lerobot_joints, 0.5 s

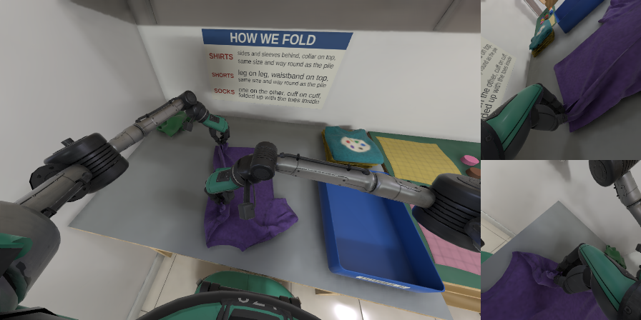R joints 69 26 -85 113 67 -55 -4, 337 107 86, 1 1 -100, 4 100 1, 0, tips 15 37 124, 20 52 126, 2 48 126, -12 47 122, -28 49 109. L joints 69 29 -61 49 95 -68 -75, 626 182 50, 8 3 -100, -17 98 2, 0, tips 15 -41 125, 17 -55 125, 3 -50 126, -12 -47 122, -27 -49 109. Torso joints 259. Base. Head 9 43. Camera 128 12 529, 64 11 -76, 15 -99 -2
{"right_j1.pos": 69.3, "right_j2.pos": 26.2, "right_j3.pos": -84.5, "right_j4.pos": 112.8, "right_j5.pos": 66.5, "right_j6.pos": -55.4, "right_j7.pos": -3.6, "right_grip.pos": 0, "right_thumb_x.pos": 14.6, "right_thumb_y.pos": 37.1, "right_thumb_z.pos": 124.5, "right_index_x.pos": 19.8, "right_index_y.pos": 51.7, "right_index_z.pos": 125.7, "right_middle_x.pos": 2.4, "right_middle_y.pos": 47.7, "right_middle_z.pos": 125.7, "right_ring_x.pos": -12.3, "right_ring_y.pos": 46.5, "right_ring_z.pos": 121.9, "right_little_x.pos": -27.9, "right_little_y.pos": 49.0, "right_little_z.pos": 109.3, "left_j1.pos": 68.8, "left_j2.pos": 29.1, "left_j3.pos": -60.7, "left_j4.pos": 49.2, "left_j5.pos": 95.3, "left_j6.pos": -67.9, "left_j7.pos": -74.5, "left_grip.pos": 0, "left_thumb_x.pos": 14.5, "left_thumb_y.pos": -40.7, "left_thumb_z.pos": 124.6, "left_index_x.pos": 16.6, "left_index_y.pos": -55.0, "left_index_z.pos": 125.4, "left_middle_x.pos": 3.3, "left_middle_y.pos": -50.3, "left_middle_z.pos": 126.1, "left_ring_x.pos": -12.3, "left_ring_y.pos": -46.9, "left_ring_z.pos": 122.0, "left_little_x.pos": -27.3, "left_little_y.pos": -48.9, "left_little_z.pos": 109.1, "t1.pos": 258.8, "forward.pos": 0.0, "left.pos": 0.0, "turn_left.pos": 0.0, "pan.pos": 8.7, "tilt.pos": 43.0}

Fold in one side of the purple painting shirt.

{"right_j1.pos": 67.0, "right_j2.pos": 31.5, "right_j3.pos": -87.8, "right_j4.pos": 111.6, "right_j5.pos": 69.1, "right_j6.pos": -50.2, "right_j7.pos": -13.0, "right_grip.pos": 0, "right_thumb_x.pos": 19.2, "right_thumb_y.pos": 70.8, "right_thumb_z.pos": 108.0, "right_index_x.pos": 19.4, "right_index_y.pos": 33.1, "right_index_z.pos": 116.9, "right_middle_x.pos": 4.8, "right_middle_y.pos": 38.4, "right_middle_z.pos": 119.7, "right_ring_x.pos": -12.3, "right_ring_y.pos": 46.5, "right_ring_z.pos": 121.9, "right_little_x.pos": -27.8, "right_little_y.pos": 49.6, "right_little_z.pos": 109.3, "left_j1.pos": 69.0, "left_j2.pos": 25.7, "left_j3.pos": -61.5, "left_j4.pos": 45.2, "left_j5.pos": 94.9, "left_j6.pos": -67.8, "left_j7.pos": -77.1, "left_grip.pos": 0, "left_thumb_x.pos": 18.9, "left_thumb_y.pos": -74.5, "left_thumb_z.pos": 107.0, "left_index_x.pos": 19.2, "left_index_y.pos": -36.7, "left_index_z.pos": 117.6, "left_middle_x.pos": 5.1, "left_middle_y.pos": -38.7, "left_middle_z.pos": 119.7, "left_ring_x.pos": -12.3, "left_ring_y.pos": -46.9, "left_ring_z.pos": 122.0, "left_little_x.pos": -27.2, "left_little_y.pos": -49.3, "left_little_z.pos": 109.5, "t1.pos": 258.8, "forward.pos": 0.0, "left.pos": 0.0, "turn_left.pos": 0.0, "pan.pos": 8.5, "tilt.pos": 43.0}
